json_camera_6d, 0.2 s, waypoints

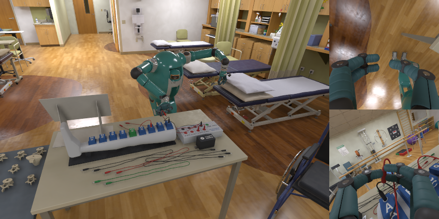R -3 25 1313, -4 47 -88, -93 31 21, 2, tips 0 -11 129, 12 8 130, -12 9 130. L 573 -252 1934, -2 87 49, -74 32 -59, 18, tips 0 18 129, 12 -17 131, -12 -17 131. Base. Camera 912, 2 -87 -49
{"right": {"position": [-0.003, 0.025, 1.313], "rotation": [-0.371, -0.827, -0.422, -0.928, 0.308, 0.211], "gripper": 0.002, "thumb": [0.000, -0.011, 0.129], "index": [0.012, 0.008, 0.130], "middle": [-0.012, 0.009, 0.130]}, "left": {"position": [0.573, -0.252, 1.934], "rotation": [0.671, 0.372, -0.641, -0.741, 0.317, -0.592], "gripper": 0.018, "thumb": [0.000, 0.018, 0.129], "index": [0.012, -0.017, 0.131], "middle": [-0.012, -0.017, 0.131]}, "base": [0.000, 0.000, 0.000]}

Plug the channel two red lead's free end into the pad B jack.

{"right": {"position": [-0.014, 0.038, 1.302], "rotation": [-0.171, -0.871, -0.460, -0.978, 0.207, -0.030], "gripper": 0.000, "thumb": [0.000, 0.005, 0.117], "index": [0.012, -0.006, 0.121], "middle": [-0.012, -0.006, 0.121]}, "left": {"position": [0.572, -0.253, 1.935], "rotation": [0.671, 0.372, -0.641, -0.741, 0.317, -0.592], "gripper": 0.019, "thumb": [0.000, 0.018, 0.129], "index": [0.012, -0.017, 0.131], "middle": [-0.012, -0.017, 0.131]}, "base": [0.000, 0.000, 0.000]}
